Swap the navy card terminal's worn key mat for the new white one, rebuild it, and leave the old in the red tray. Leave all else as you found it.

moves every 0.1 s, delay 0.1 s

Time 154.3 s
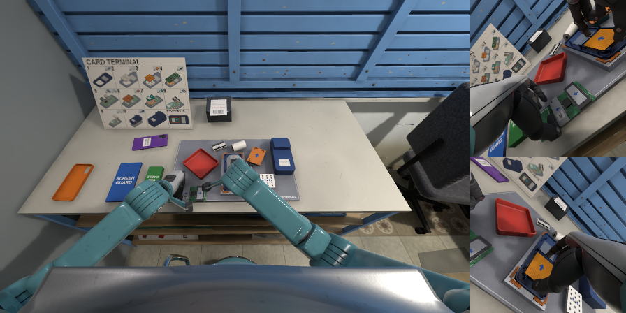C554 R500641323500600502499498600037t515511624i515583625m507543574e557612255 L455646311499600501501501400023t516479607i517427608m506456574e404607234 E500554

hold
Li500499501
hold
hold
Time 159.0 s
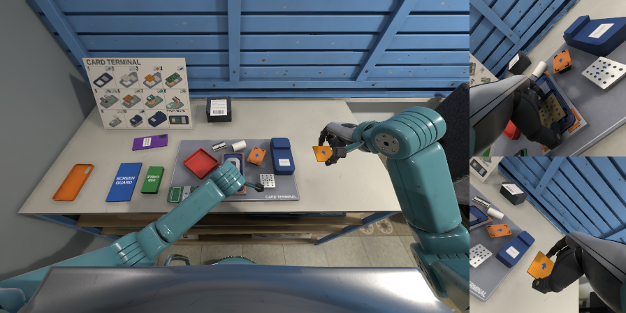C554 R567605324500600502499498600034t514513625i515580626m507543568e603600252 L500646323501600499501499400037t515489612i515418613m506456574e443612256 E500554

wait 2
Li500504495
Li501505495
hold
Li501504498
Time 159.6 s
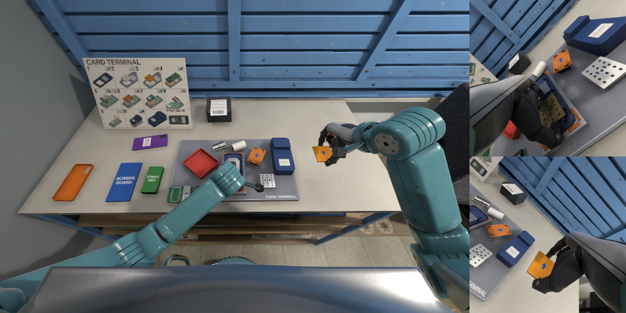C554 R567605324500600501499499600034t514513625i515580626m507543568e603600252 L500646323501600499501499400035t515488612i516422609m506456574e443612255 E500554

Lt500499500i500499500
Lt500496500i500501500m500500499
Lt500494500i500503500m500500497
hold
L499501500t500495499i500503499m500500497
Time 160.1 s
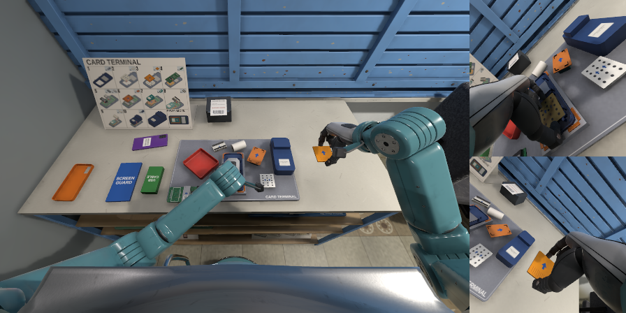C554 R567605324500600502499498600034t514513625i515580626m507543568e603600252 L500646323500600499501499400034t515488611i516422608m506456573e443612256 E500554

L499497500m500500497
L499493500t501496499m500500497
L500490500m500500497
L501490500t501496498i501504498
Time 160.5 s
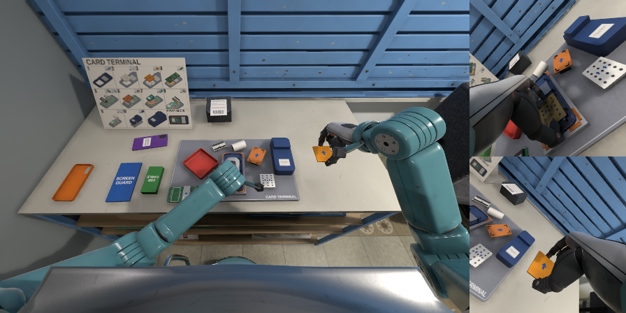C554 R567605324500600501499499600034t514513625i515580626m507543568e603600252 L500644323500600499501499400032t515486611i516423608m506456569e443612256 E500554

L500490500t500495498i501505498m500500498
L499489501t500494498m500500498
L497487502t500493499i501506499m500500497
L491486506499499500500
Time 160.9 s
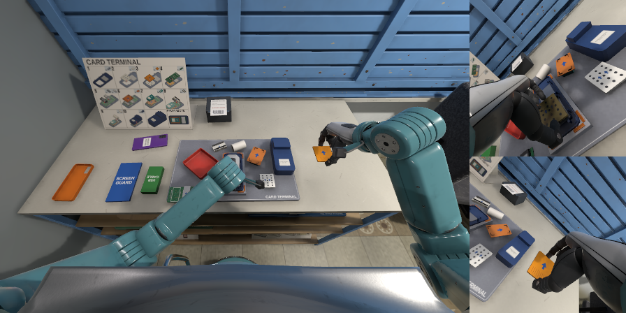C554 R567605324500600501499499600034t514513625i515580626m507543568e603600252 L500640323500600499501499400032t516487610i516423607m506456566e443612257 E500554

L476488513498497500500m500499498
L463492521497496500500e473492518
L456496525497496500500e461487523
L453499526497496500500e464488518
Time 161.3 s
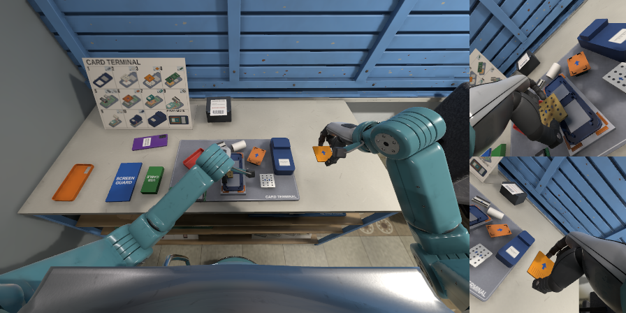C554 R567605324500600502499498600034t514513625i515580626m507543568e603600252 L491635328501600497505497400033t516487610i517423608m506455564e438610261 E500554

L454502526497496500500e472491510
L459505523498496500500
L472510516499497500500
L485513508
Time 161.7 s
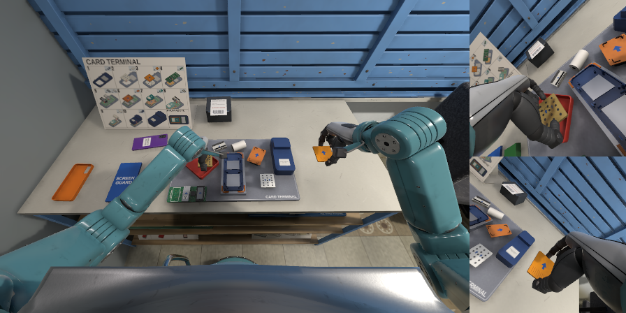C554 R567605324500600501499499600034t514513625i515580626m507543568e603600252 L472636339501600493511493401033t516487610i517423608m506455564e425606266 E500554

L494510503
L498505501500500500500
Rt501504499
hold
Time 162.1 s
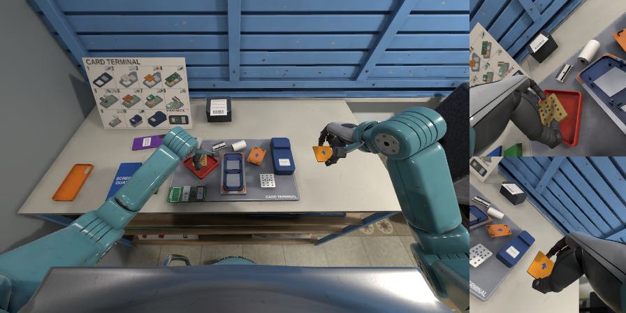C554 R567605324500600501499499600034t514513625i515580626m507543568e603600252 L468640341501600492512492401033t516487610i517423608m506455564e424606266 E500554

hold
hold
hold
L499507501
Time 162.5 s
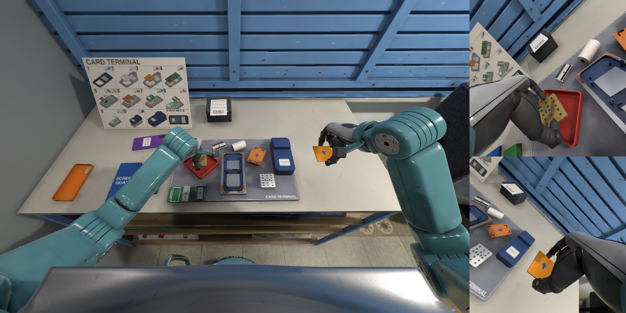C554 R567605324500600501499499600034t515513624i515580626m507543568e603600252 L468640341501600492512492401033t516487610i517423608m506455564e424606266 E500554

L499513502
L499514501
L499512500
L500511500
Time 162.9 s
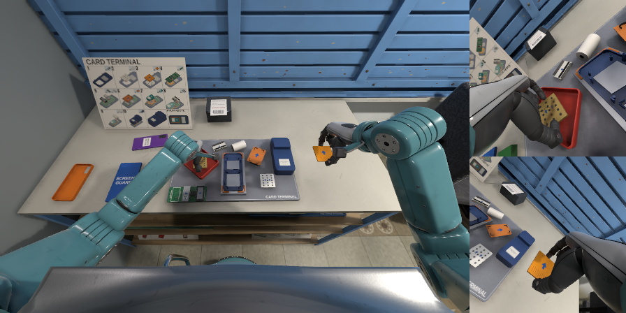C554 R567605324500600501499499600034t515513624i515580626m507543568e603600252 L467645341501600492512492401033t516487610i517423608m506455564e424606265 E500554

L500509500
L500506500
hold
hold
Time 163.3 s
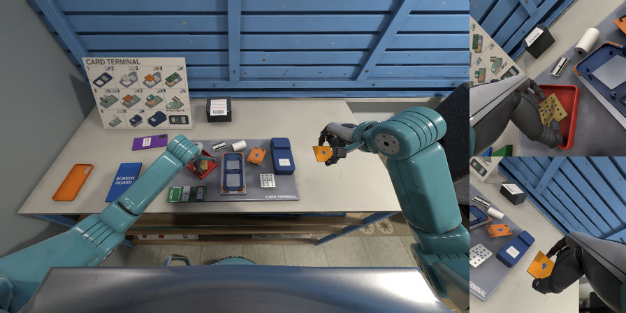C554 R567605324500600501499499600034t515513624i515580626m507543568e603600252 L467648341501600492512492401033t516487610i517423608m506455564e424607264 E500554

hold
Lt500496499i500503499
Lt500499500i500501500
Lt500501502i500499500
Lt500502504i500498501
Li500497503
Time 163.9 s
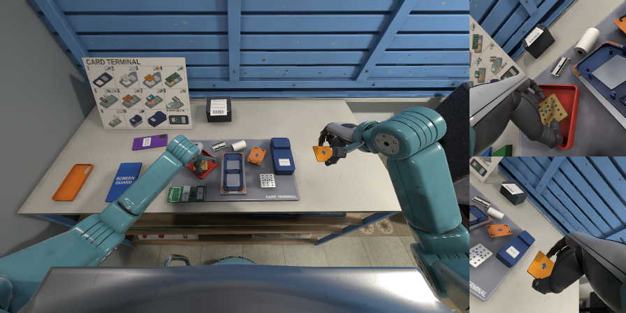C554 R567605324500600501499499600034t515513624i515580626m507543568e603600252 L467648341501600492512492401034t515487611i516423608m506455564e424607264 E500554

Li499495506m500501505
Lt500500499m500500506
Lm500500506
L500494500m500500506
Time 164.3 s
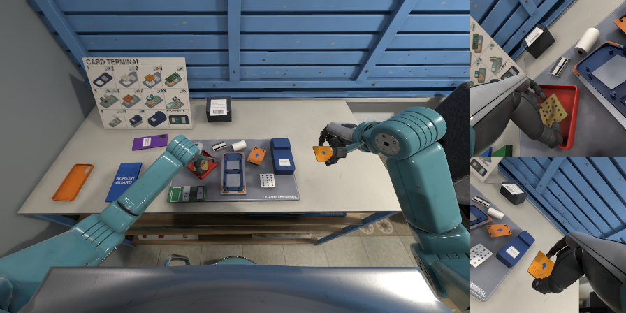C554 R567605324500600501499499600034t515513624i515580626m507543568e603600252 L467648341501600492512492401037t516489613i516417614m506456568e424607264 E500554

L500485500m500501505
L508478498
L523476493500501500500
L537480489501502500500e518499509
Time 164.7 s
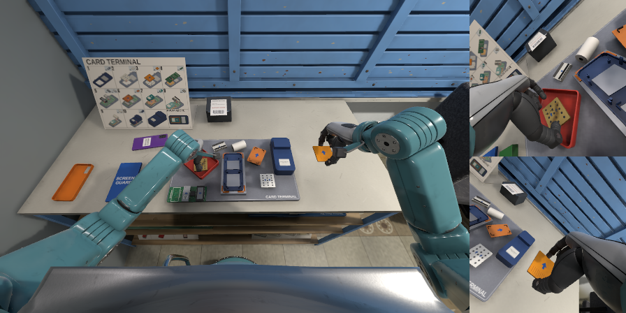C554 R567605324500600501499499600034t515513624i515580626m507543568e603600252 L470641341501600492512492401037t516488612i515417614m506456574e425606265 E500554

L546487487502502500500e518496512
L549493486502502501500e522497511
L551495486502503500500e530499507
L551495485502503500500e534500503
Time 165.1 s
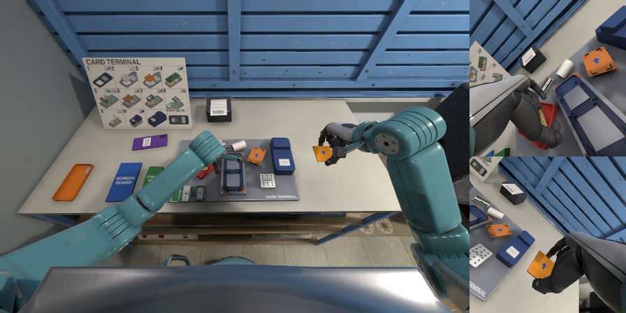C554 R567605324500600501499499600034t515513624i515580626m507543568e603600252 L489636335500600495509495401037t516488612i515417614m506457574e433605269 E500554

L551495485502502500500e535499502
L551495485502502500500e533495506
L551495485502503500500e527488514
L550495485502503500500e525482520
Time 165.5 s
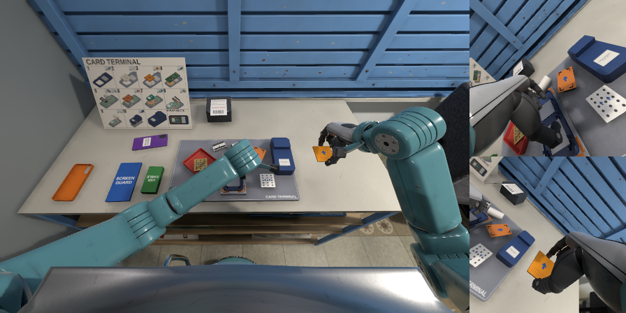C554 R567605324500600501499499600034t515513624i515580626m507543568e603600252 L511634329500600498505498400037t516488612i515417614m506457574e447604271 E500554

L549497485502502500500e526478521
Rt499504500i501496500 L541500488502502500500e523480517
L526505493e515486511
L513507496500501499500e506491507
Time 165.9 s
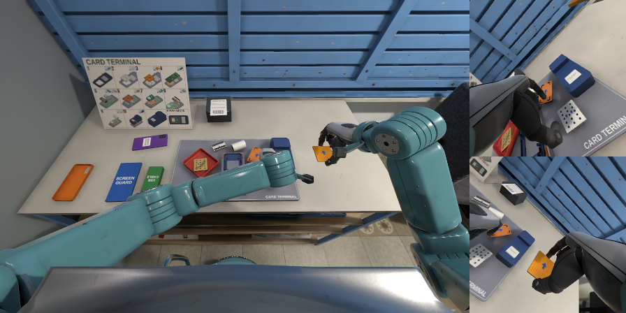C554 R567605324500600501499499600034t514513624i515580626m507543568e603600252 L529633324499600501502501400037t516488612i515417614m506457574e458596279 E500554

L506505498e502494505
L503502499e500496504
hold
hold
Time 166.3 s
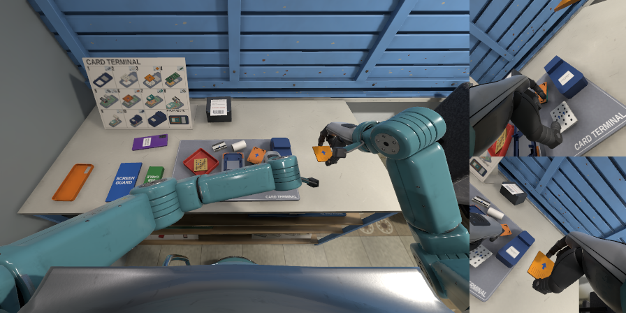C554 R567605324500600501499499600034t514513624i516580626m507543568e603600252 L532635323500600501501501400037t516488612i515417614m506457574e460593281 E500554

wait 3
Rt501504500 Lt500501501i500499501
Lt501505505i499494506
Lt503512510i499486510
Lt497519509i500481508
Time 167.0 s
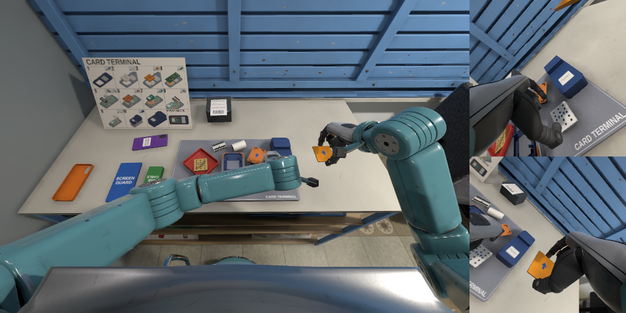C554 R567605324500600501499499600034t514513624i516580626m507543568e603600252 L532635323500600501501501400042t516492616i515413618m506457574e460593282 E500554

Lt498518505i501485503
Lt500510501
Lt501503500
Lt500502500
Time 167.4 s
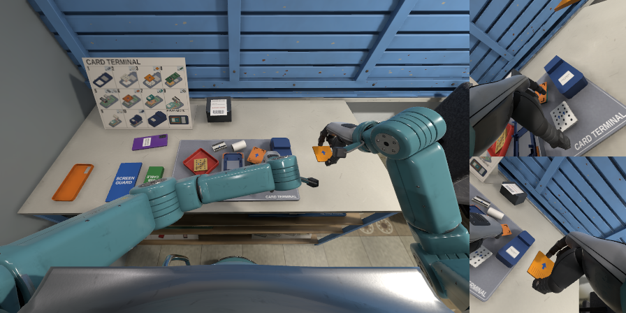C554 R567605324500600501499499600034t514513624i516580626m507543568e603600252 L532635323500600501501501400070t516510623i515395623m506457574e460593282 E500554

hold
hold
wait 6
Rt502504500i500496499
hold
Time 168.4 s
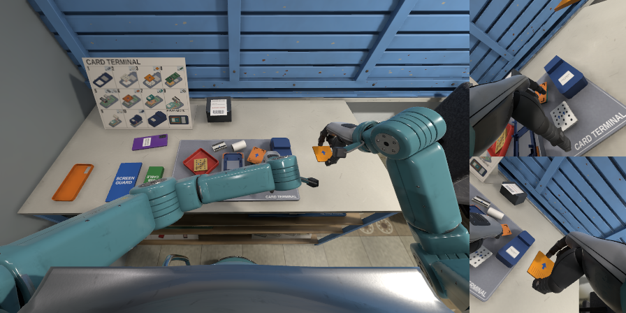C554 R567605324500600501499499600034t514513624i516580626m507543568e603600252 L532635323500600501501501400072t515512623i515395623m506457574e460593282 E500554

hold
hold
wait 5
Rt499504500i500496500 Li500502501
L500502500t500494501i500513502
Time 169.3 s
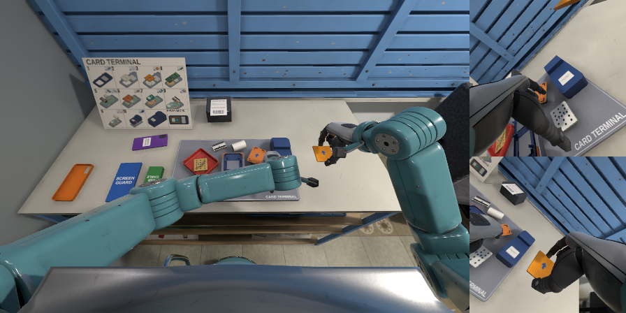C554 R567605324500600501499499600034t516513624i515580625m507543568e603600252 L532635323500600501501501400072t515512623i515395623m506457574e460593282 E500554

L500504500t500489502i500518502e499497503
L500506500t500489501e499496505
L500506501t500487500i500504500e499496505
L500506500t500490500i500503500e499497504
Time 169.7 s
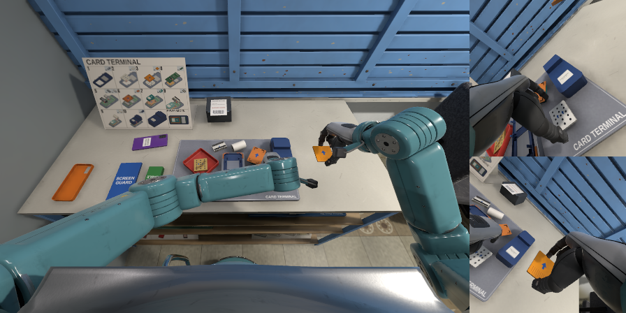C554 R567605324500600501499499600034t515513625i515580625m507543568e603600252 L532637323500600501501501400052t515501625i515412626m506457574e460592283 E500554

L500505500t500498500i500505500e499496504
L500505500t500499500i500501500e499496503
L500505500t500499500i500501500e500496503
L500506500t500493500i500504500m500500499e500497503
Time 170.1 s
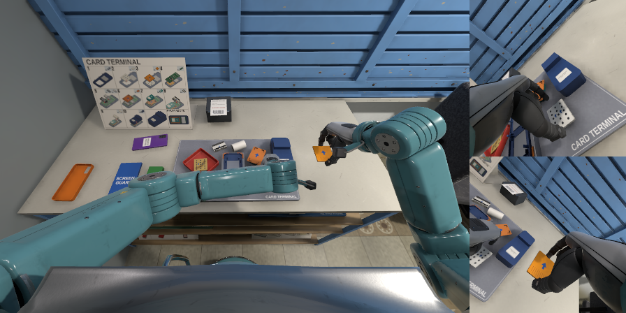C554 R567605324500600502499498600034t515513625i515580625m507543568e603600252 L532640323500600501501501400045t515495625i515414626m506457574e459591284 E500554

L500505500t500498500i500499500m500500501e500497504
L500505500t500497500i500503500m499500500e500496504
L500506500t500501500i500497500m500500501e500497503
L500507500t500501500e500499501
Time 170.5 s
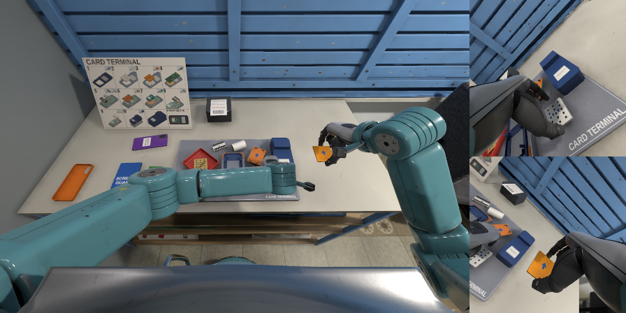C554 R567605324500600501499499600034t515513625i515580625m507543568e603600252 L532642323500600501501501400040t515491625i515416626m506457574e459589285 E500554

L500507500
L500507500
L500508500
hold
